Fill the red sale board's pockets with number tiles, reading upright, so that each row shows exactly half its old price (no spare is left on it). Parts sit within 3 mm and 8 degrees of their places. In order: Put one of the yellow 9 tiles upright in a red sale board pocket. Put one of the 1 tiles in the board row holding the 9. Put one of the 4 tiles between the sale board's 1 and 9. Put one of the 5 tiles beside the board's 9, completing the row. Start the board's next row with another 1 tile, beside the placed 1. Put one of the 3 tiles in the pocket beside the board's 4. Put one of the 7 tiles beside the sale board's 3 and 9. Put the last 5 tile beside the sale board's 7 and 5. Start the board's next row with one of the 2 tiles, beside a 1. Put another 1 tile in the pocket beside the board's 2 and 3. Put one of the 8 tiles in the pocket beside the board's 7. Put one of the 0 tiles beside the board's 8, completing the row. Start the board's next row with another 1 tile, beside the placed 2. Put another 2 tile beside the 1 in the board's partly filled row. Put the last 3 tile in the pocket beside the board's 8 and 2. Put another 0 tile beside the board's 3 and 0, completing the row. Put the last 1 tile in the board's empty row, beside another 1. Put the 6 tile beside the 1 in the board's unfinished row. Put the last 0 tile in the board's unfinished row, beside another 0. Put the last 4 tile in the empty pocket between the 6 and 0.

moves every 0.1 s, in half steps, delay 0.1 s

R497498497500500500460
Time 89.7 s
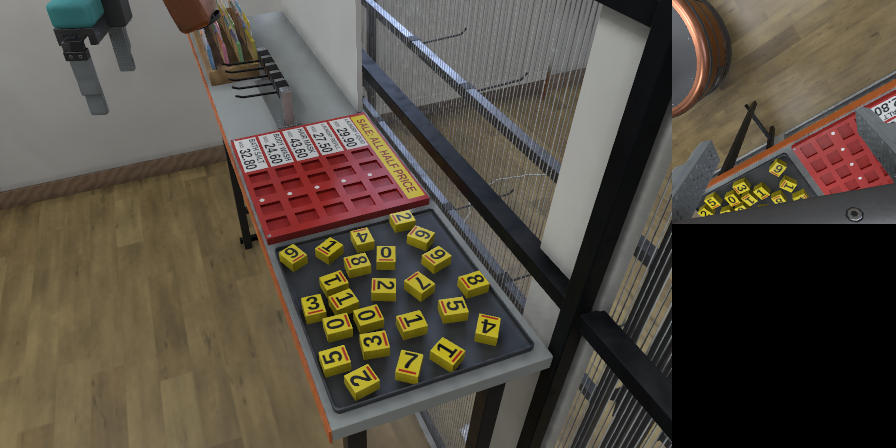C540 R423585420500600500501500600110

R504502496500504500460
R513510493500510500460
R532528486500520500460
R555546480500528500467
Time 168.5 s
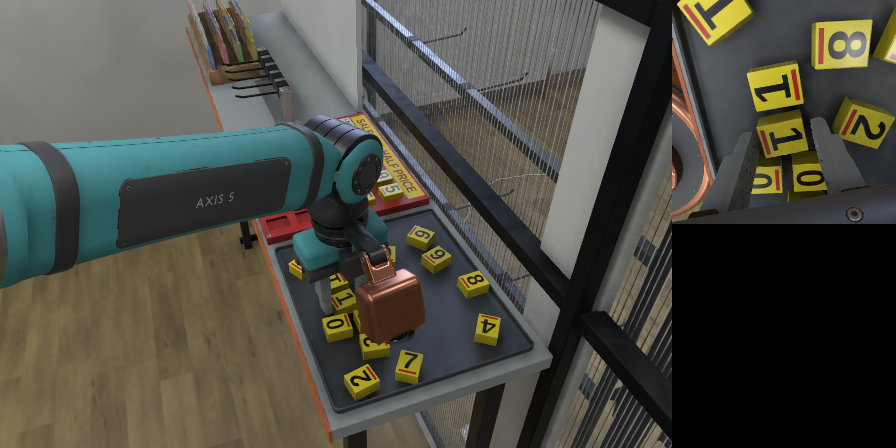C540 R495648380500600500590500544043

R499498499
R499498499500500500460
R499498499500500500460
R499498499500500500460
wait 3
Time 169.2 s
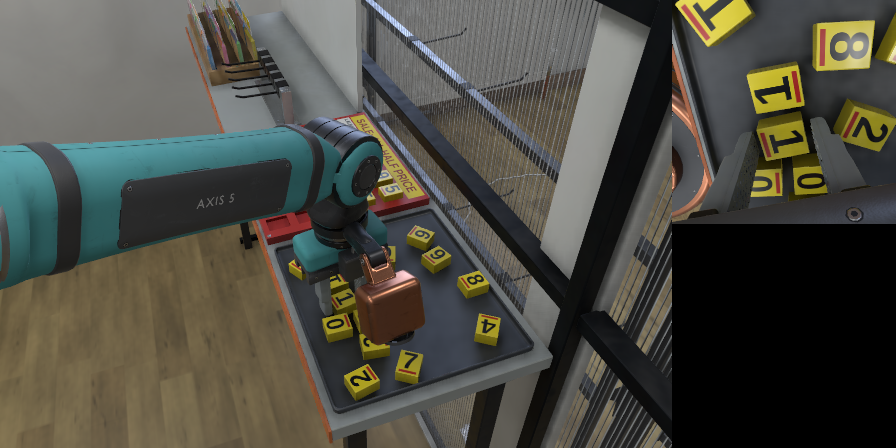C540 R495648380500600500590500544033

R499496499500500500490
R499496499500500500490
R499498499500500500490
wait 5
R497478497
R499458499
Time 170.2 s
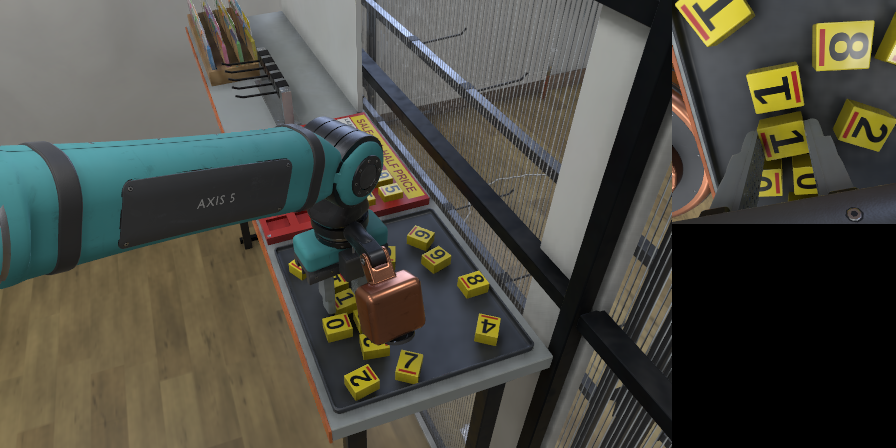C540 R495648380500600500590500544033

R497444503
R496444516
R493458545500502500500
R490472578500504500500
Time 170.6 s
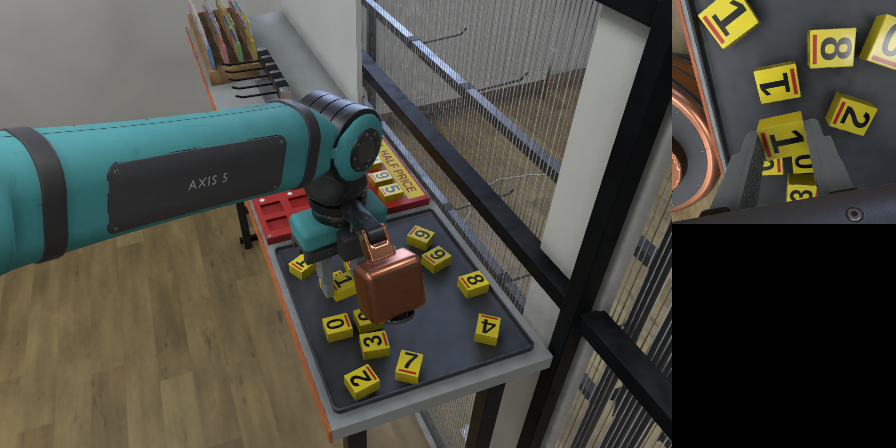C540 R495638383500600500590500544033

R486486602500506500500
R485494615500506500500
R484496619503508500500
R484498619501508501500
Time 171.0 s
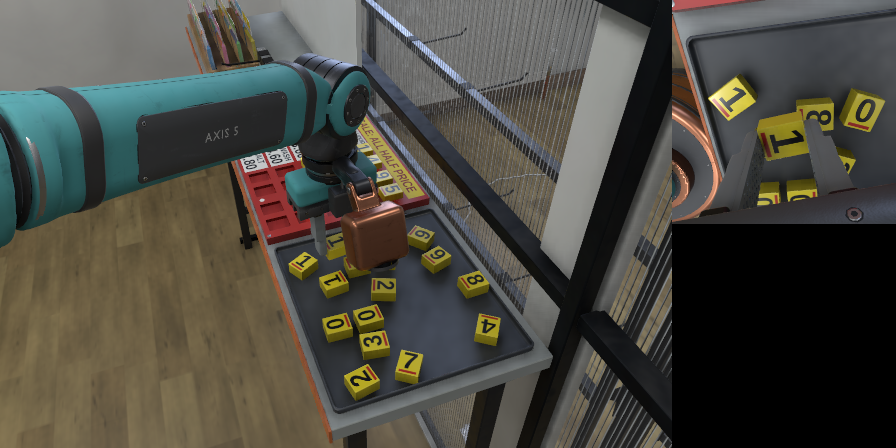C540 R492637402500600499592500540033

R484498619501506501500
R484498619500506500500
R482498621503506500500
R482498621503506500500
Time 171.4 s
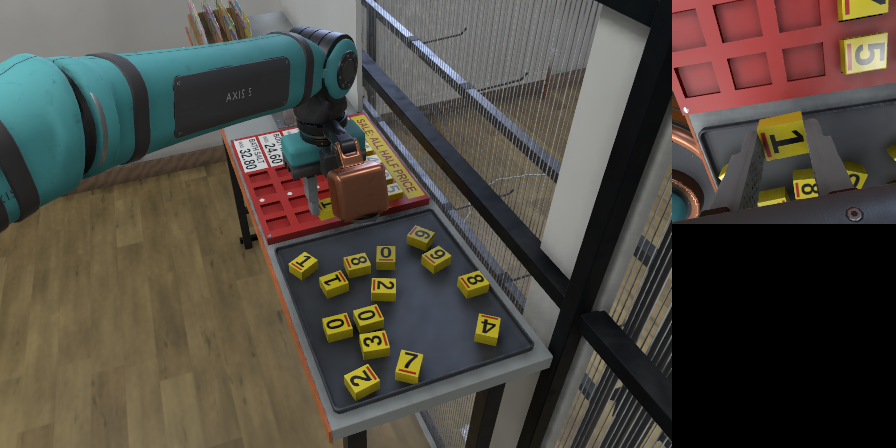C540 R489637424500600499593500536033

R484500619503506500500
R484506619500506500500
R486516608500506500500
R486526594501506501500
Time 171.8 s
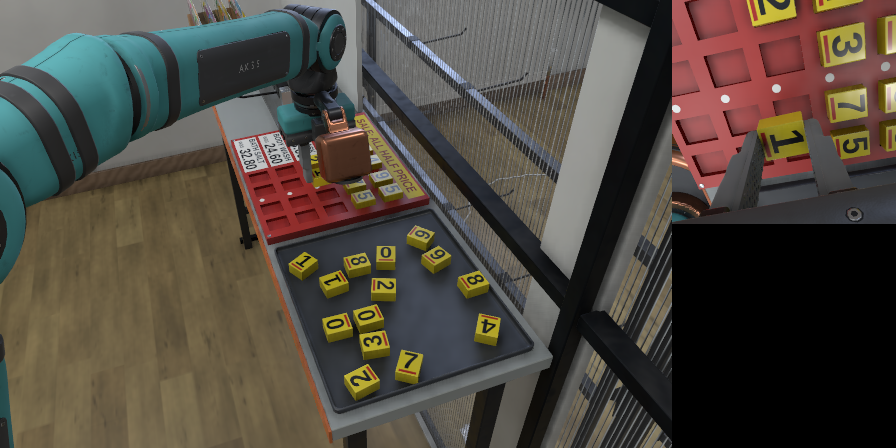C540 R486638445500600499594500533033

R492530561503504500500
R494528533
R497518509
hold
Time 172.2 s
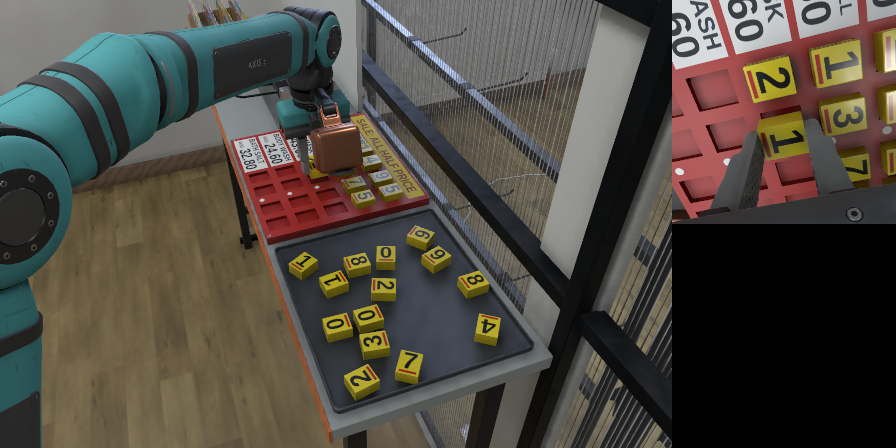C540 R485644454500600500595500531033

hold
hold
R499500499
R500506497
R500512497
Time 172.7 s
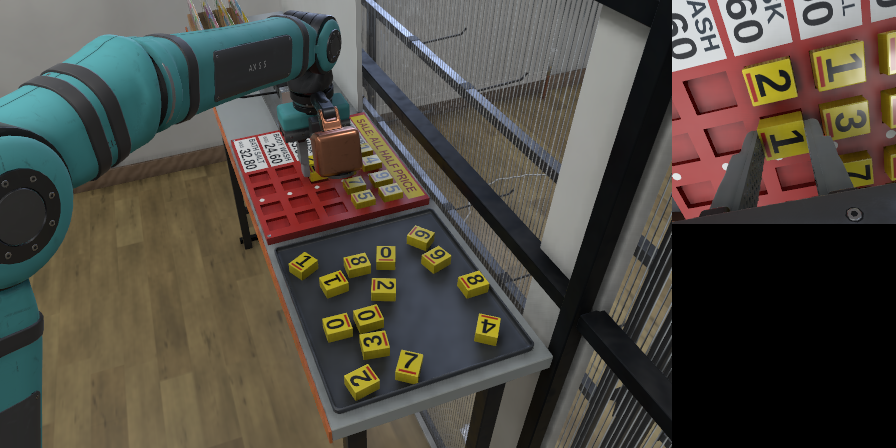C540 R485645454500600500595500531033

R498514496
R497508497
hold
hold
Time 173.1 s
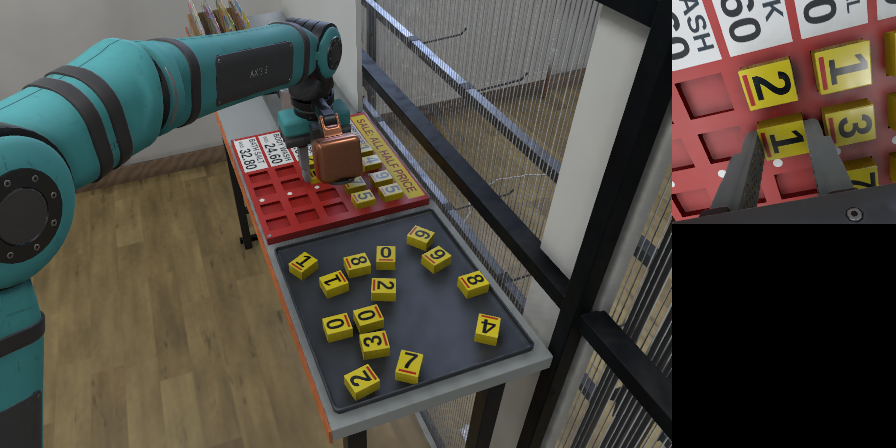C540 R485647454500600500595500531033

R499498499
hold
R499498499500500500510
R499498499500500500505
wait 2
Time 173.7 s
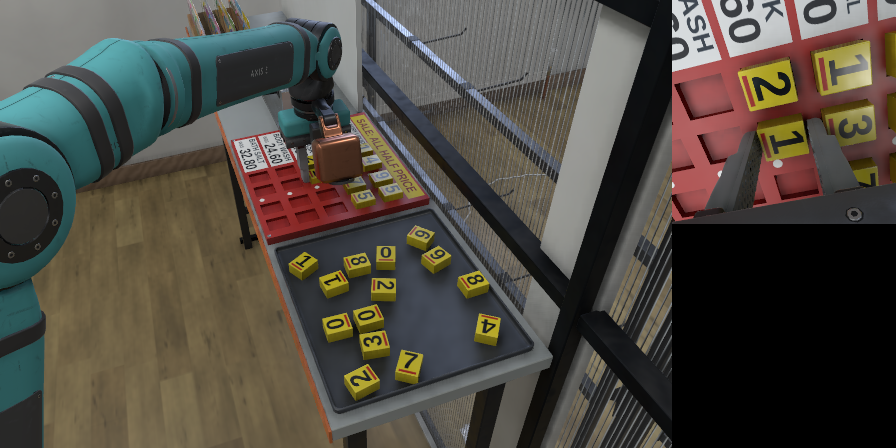C540 R485647454500600500595500531038

R497494497
R497480497
R498466496500498500500
R502456489500492500500
R505458477500480500500
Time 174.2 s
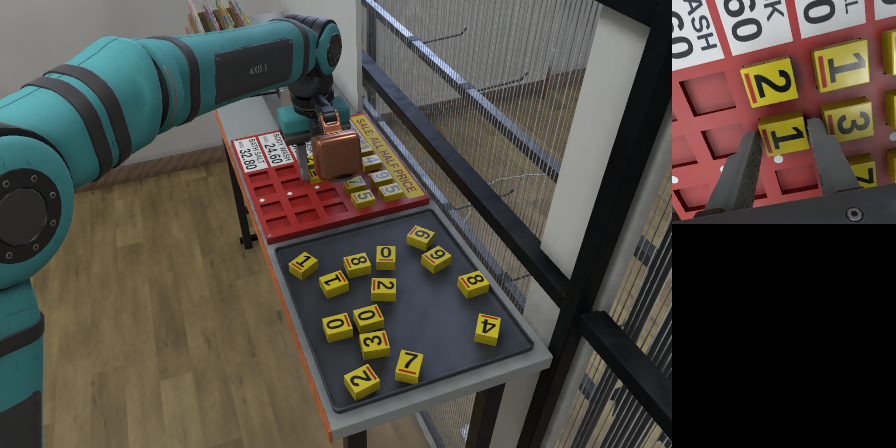C540 R485644453500600500595500532038

R510466452500460500500
R516476427500444500500
R520486409501432499500
R521492405501430499500
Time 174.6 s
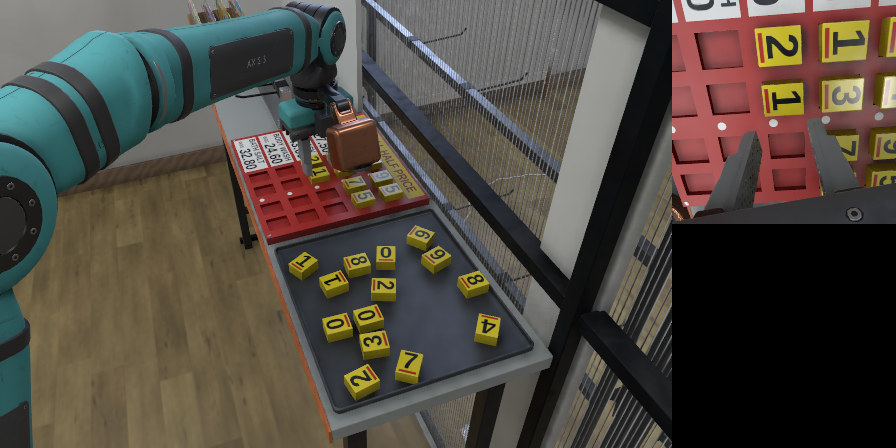C540 R488639444500600500584500555038

R522496403500428500500
R522496403499428499500
R522498403499428499500
R522496403501430499500
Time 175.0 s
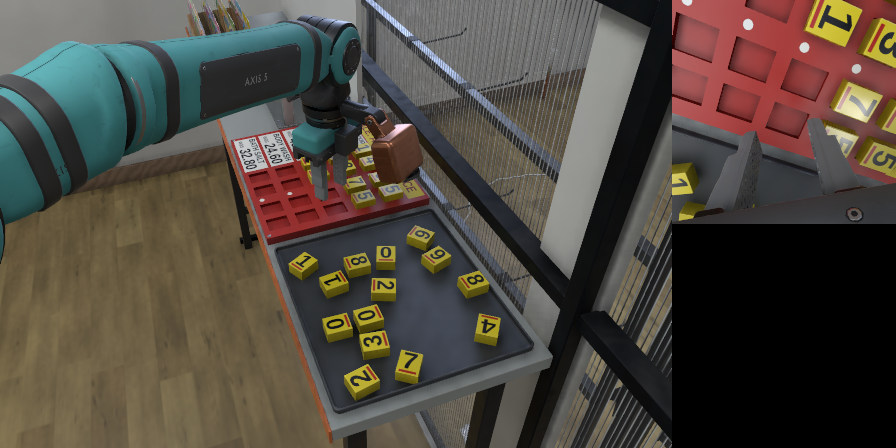C540 R492638428500600500552500586038

R522500403500430500500
R522502403500430500500
R521508405499428499500
R520514409499430499500
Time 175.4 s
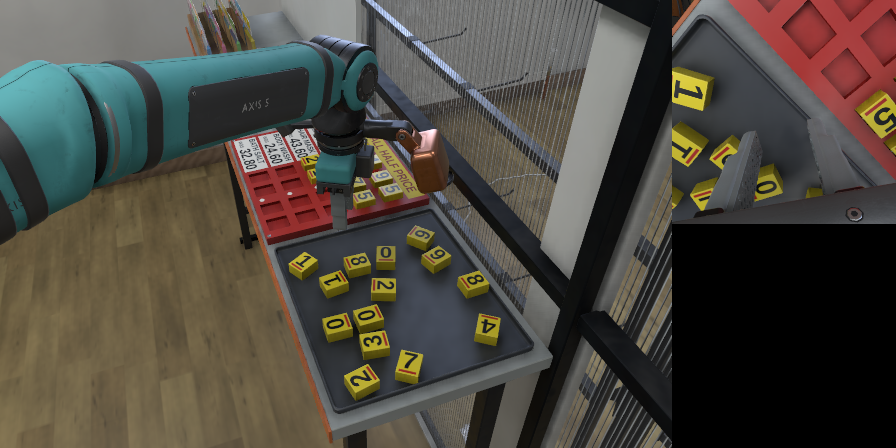C540 R497639411499600500510500599038

R516516427500440497500
R510516449500454500500
R503508473500474500500
hold
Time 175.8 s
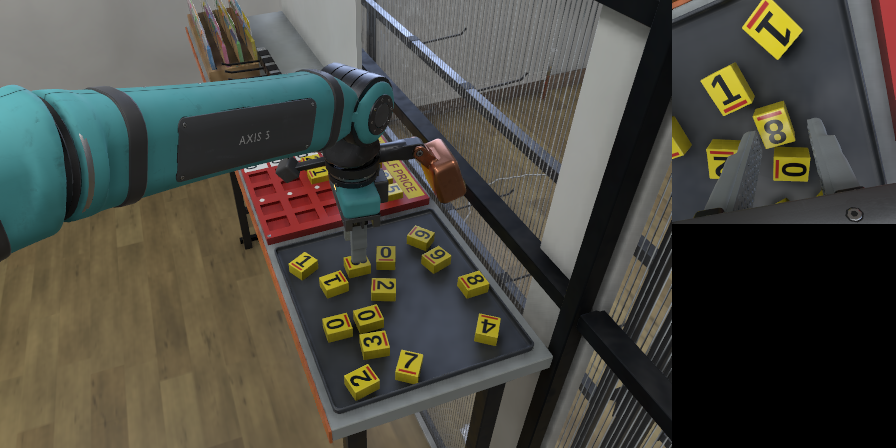C540 R500642399500600500475500597038

R500500497
R499498499
hold
R499500499
R499512499
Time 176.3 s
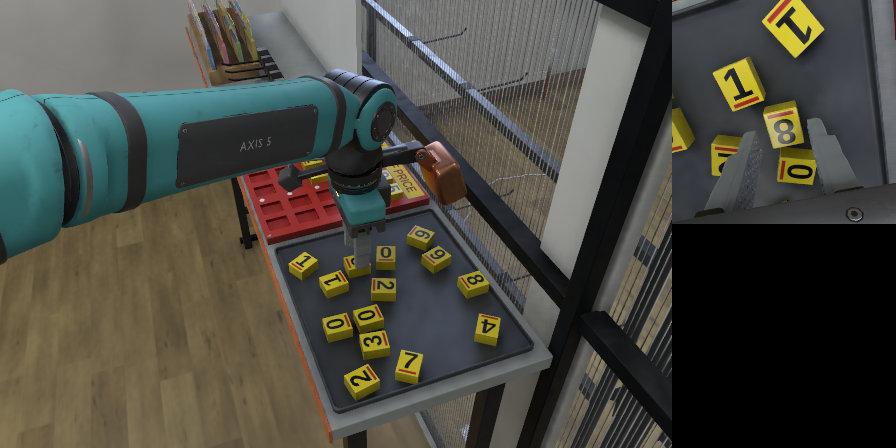C540 R500643398500600500473500596038

R500524497
R499528499
R499522499
hold
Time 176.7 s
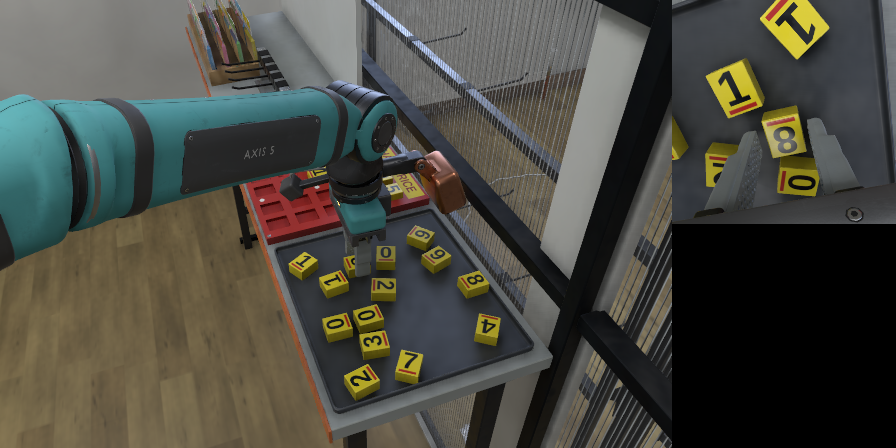C540 R500647398500600500473500596038

R499502499
hold
R499498499500500500462
hold
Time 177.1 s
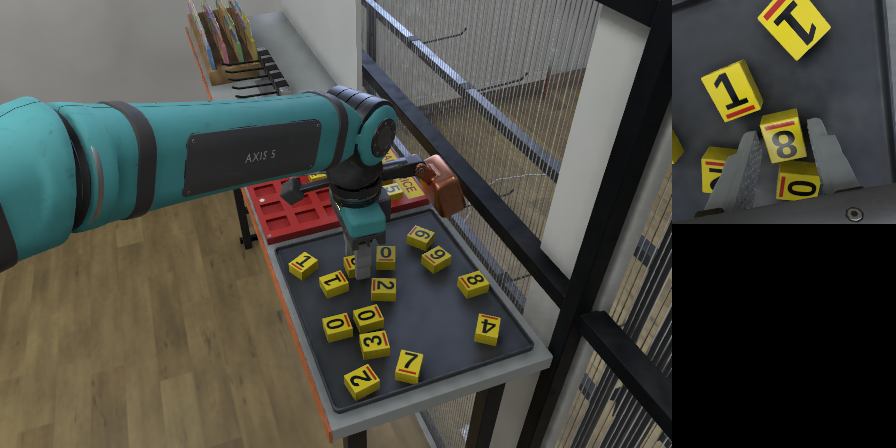C540 R500648398500600500473500596033

hold
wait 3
R499478499
R499458499
R496442504
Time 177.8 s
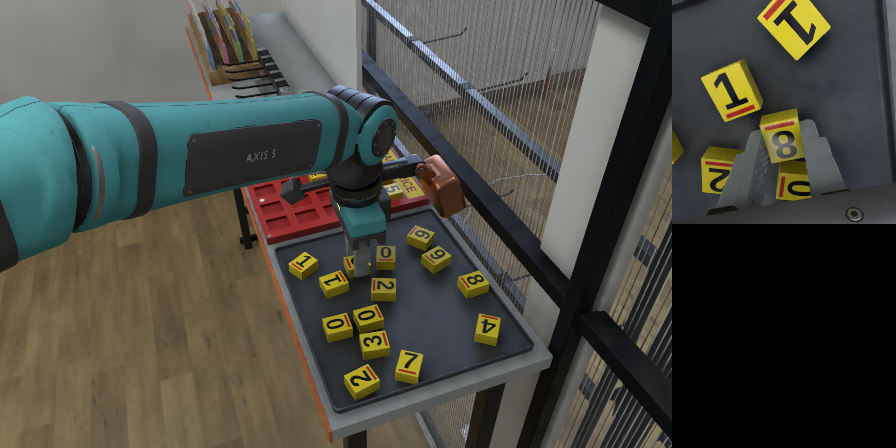C540 R501647398499600500473500596027

R493444516
R486458547500498500500
R480472580500496500500
R472486608
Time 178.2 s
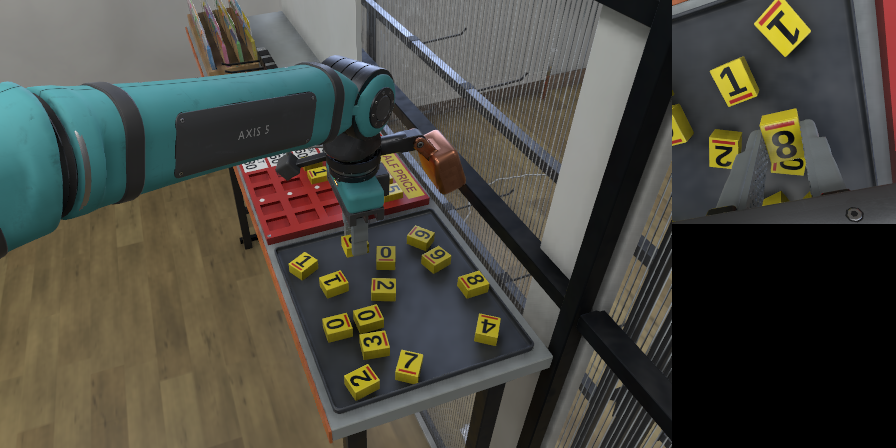C540 R499638403500600500473500596027

R468494621
R467502626503498500500
R467508623503496500500
R470516614
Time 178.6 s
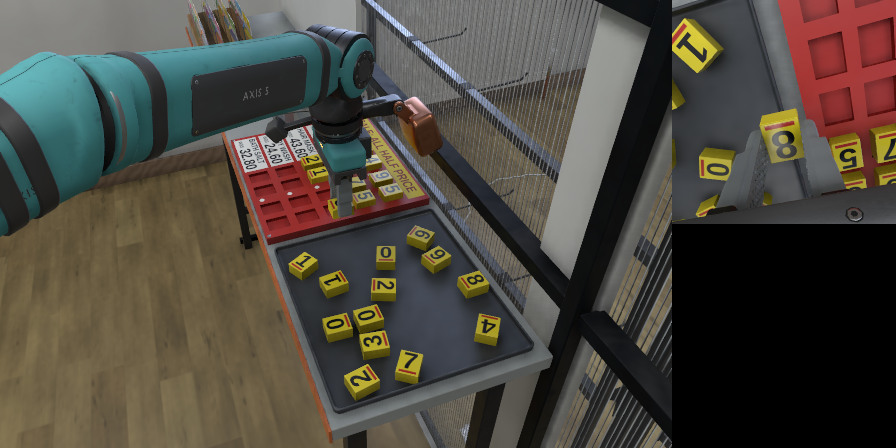C540 R494637425500600500471500596027

R473524598500496500500
R482530566
R490530531
R496518507
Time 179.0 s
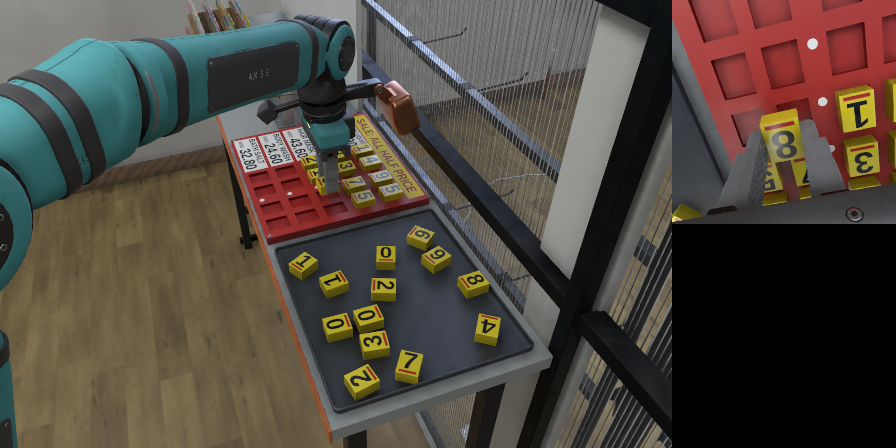C540 R489642441500600499469501595027

hold
hold
hold
R497502500
R499504501
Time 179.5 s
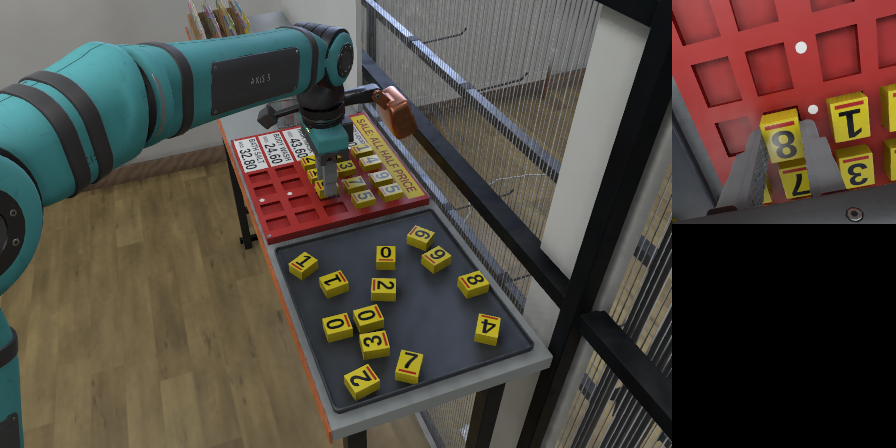C540 R489644441500600500469500595027

R499510501
R499510499
R499510499
R499508499
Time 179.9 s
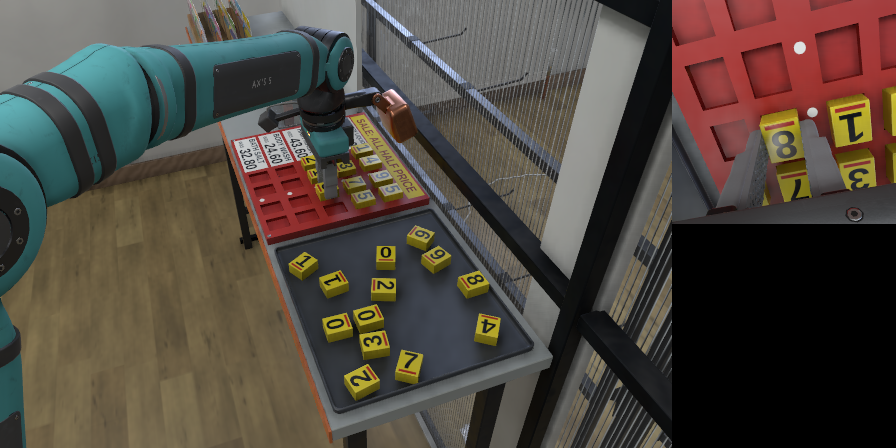C540 R489647441500600500469500595027

R499504499
hold
hold
R499500499500500500510
R499500499500500500505
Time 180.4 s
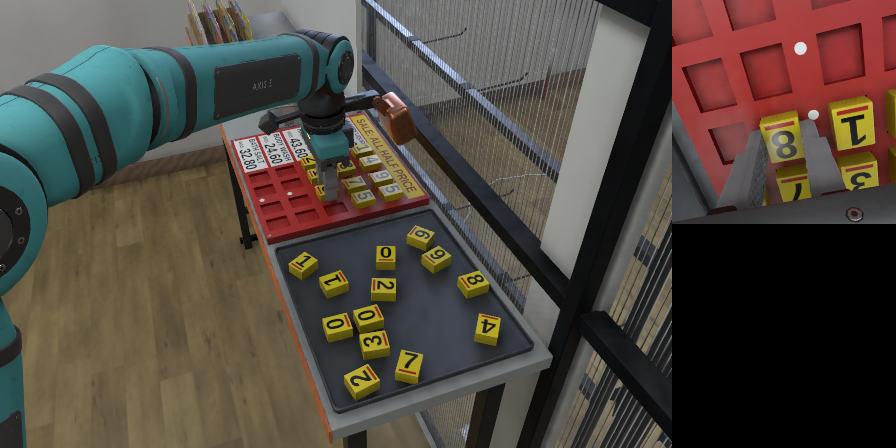C540 R489647441500600500469500595037

hold
hold
R497488497
R499472499
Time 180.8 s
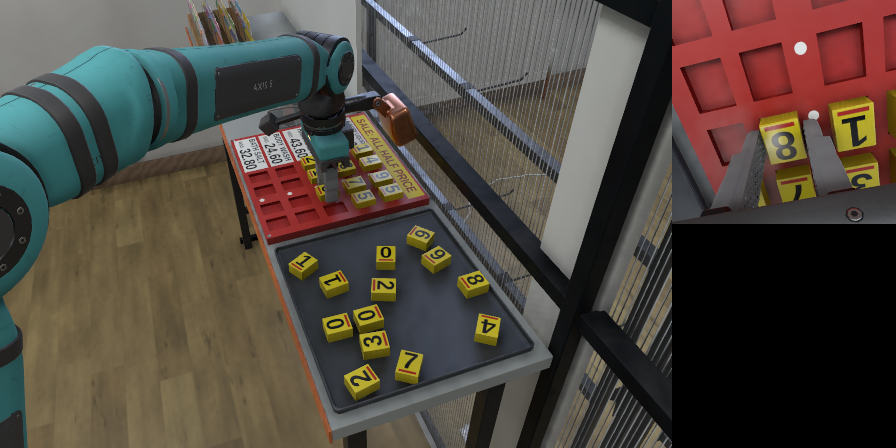C540 R489647441500600500469500595032

R501458493501494499500
R507452484501486499500
R517460461500468500505
R531472435500448500500
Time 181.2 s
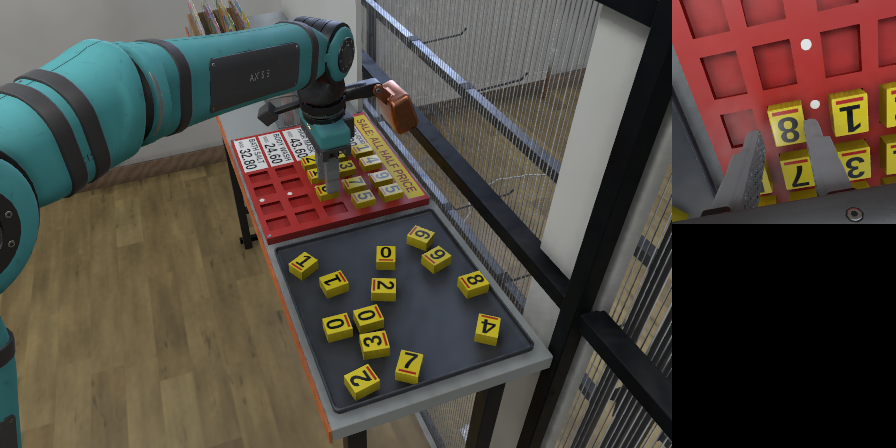C540 R491640439500600500461500592036

R543484414500432500500
R548490402500424500500
R551494399500422500500
R551500399500422500500
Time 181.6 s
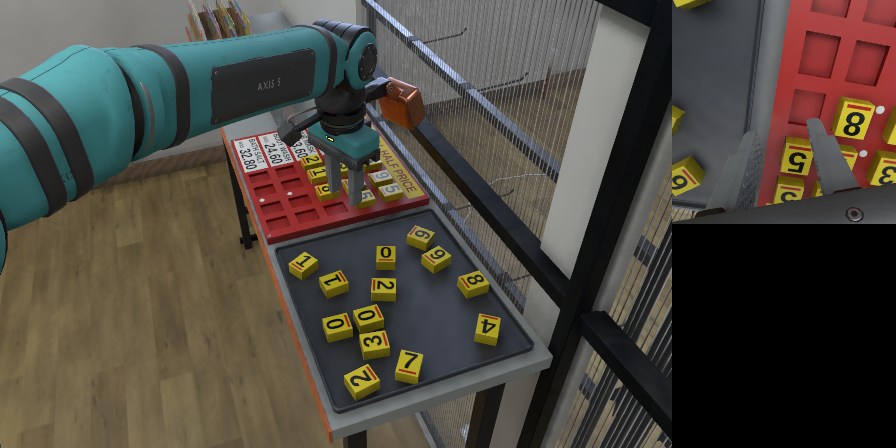C540 R499638423500600500425500567037

R549506398500422500500
R548510399500422500500
R543516414500428500500
R532518434500442500500
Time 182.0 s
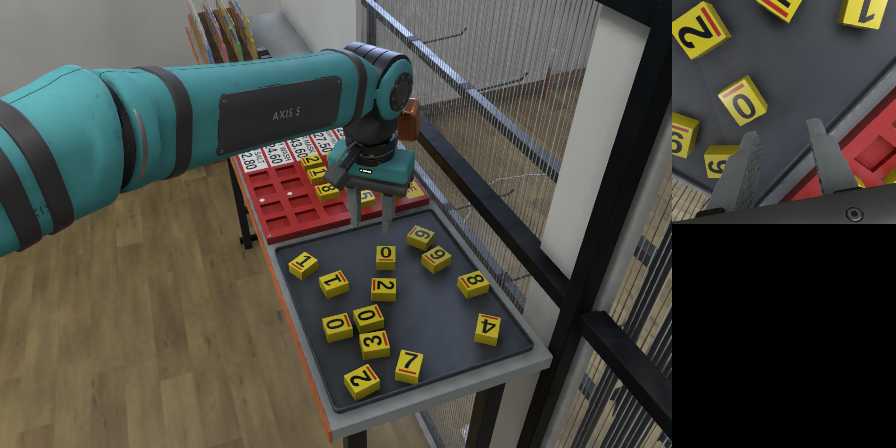C540 R508641406499600500403499525037

R519514460499460499500
hold
hold
R499496499500500500500
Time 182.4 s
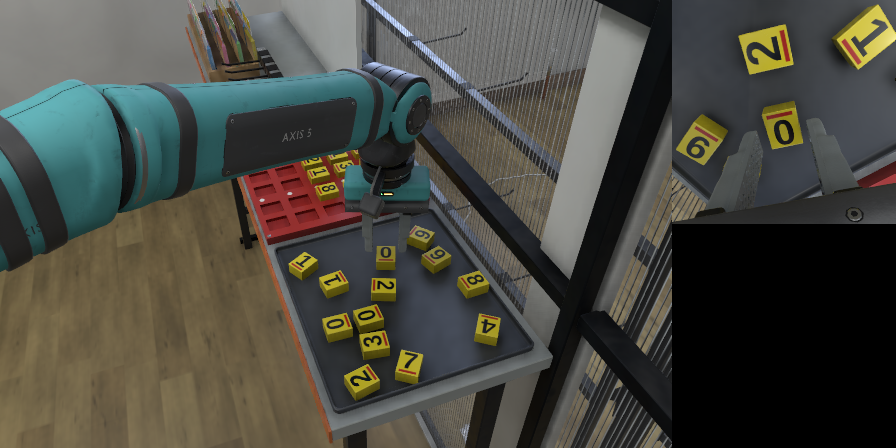C540 R511643401500600500400500507037

hold
hold
R499510499
R500524500
R500528500
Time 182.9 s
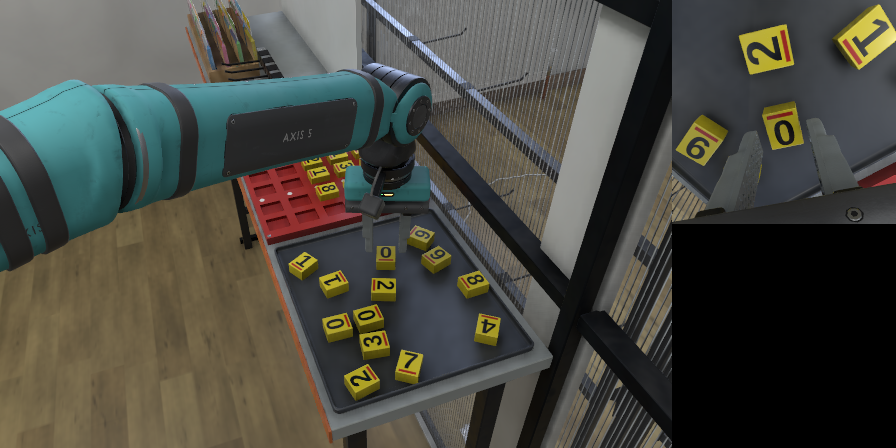C540 R511645401500600500400500507037

R499522499
R497510497
hold
hold
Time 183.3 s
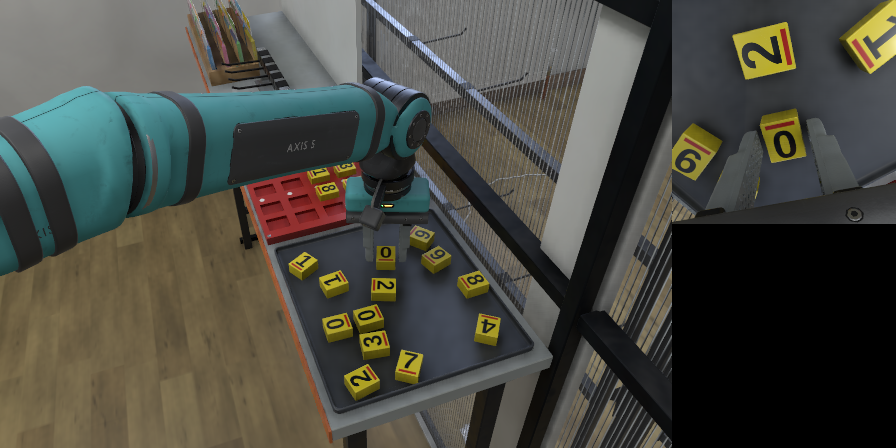C540 R511648401500600500400500507037

R499496499500500500463
hold
hold
hold
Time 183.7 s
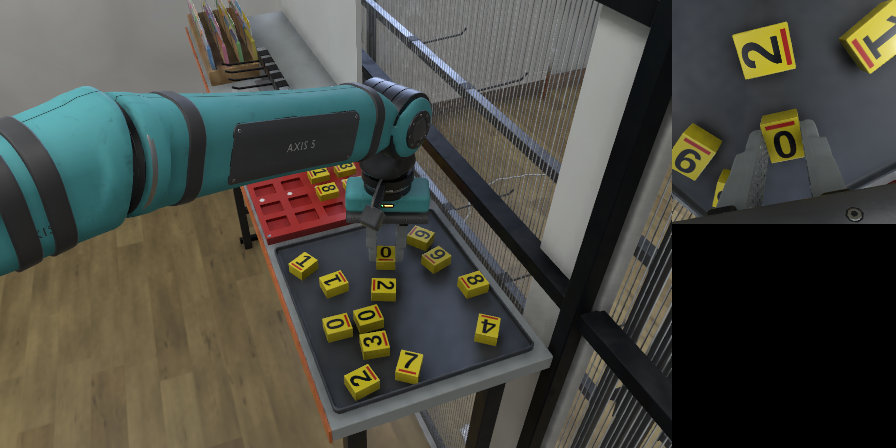C540 R511648402500600500400500507027

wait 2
R499478499
R499460499
R496444502501504499500
R492446509501512499500
R482458525500532500500
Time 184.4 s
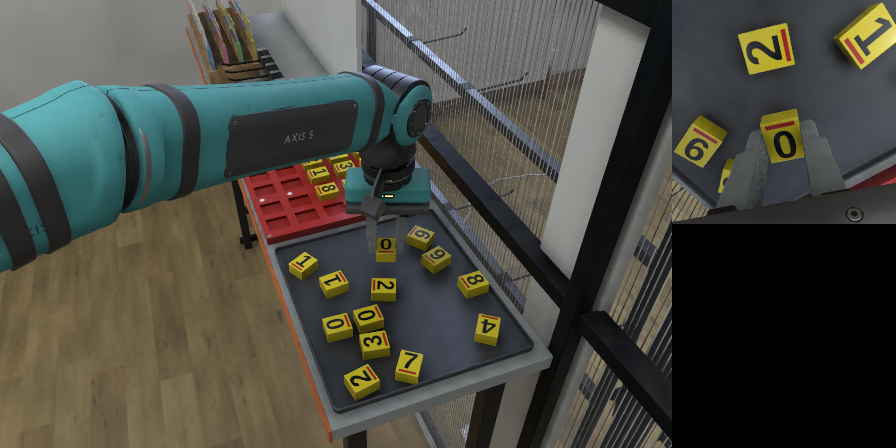C540 R511641402500600500400500509027

R473474543500552500500
R464488559500566500500
R457492566500572500500
R454496569500572500500
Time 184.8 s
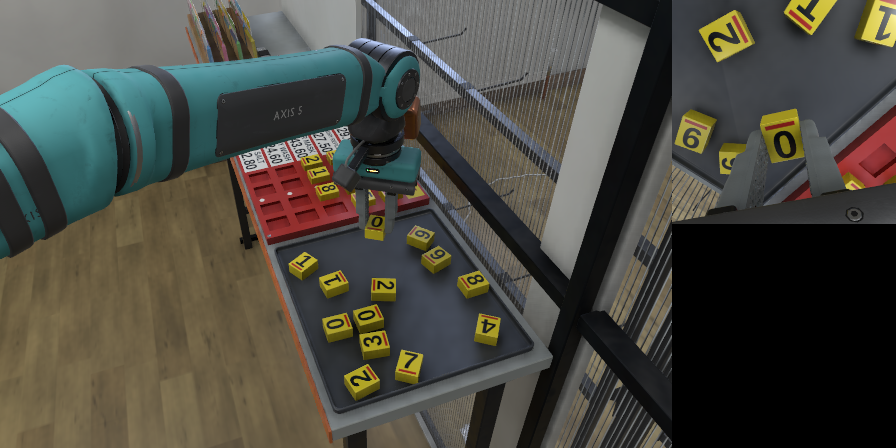C540 R506637410500600500408500540027

R455496568500574500500
R455502568500574500500
R457508566500574500500
R460516564501572499500
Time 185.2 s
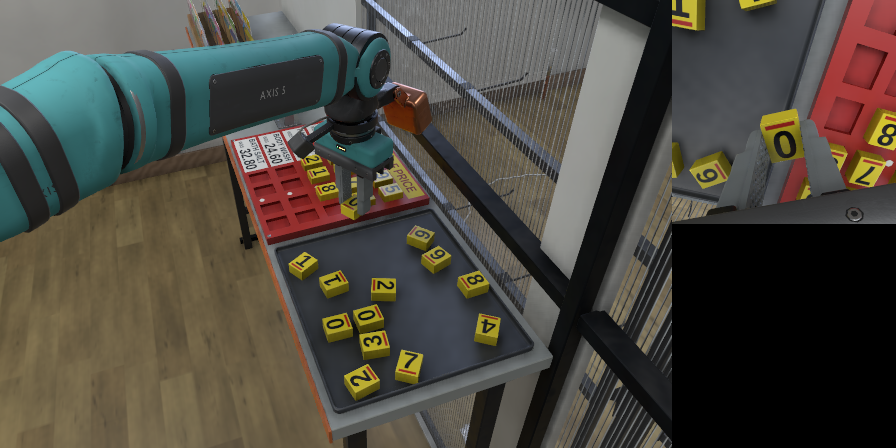C540 R498638422500600499435500576027

R465526555503566500500
R476530535503546500500
R486528517501526501500
R494518503
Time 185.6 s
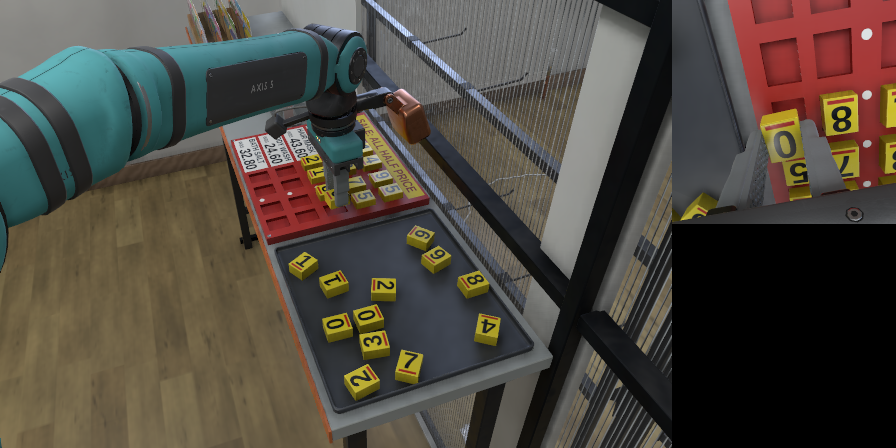C540 R493642431500600500467500594027

hold
hold
hold
R499500499
R499506499
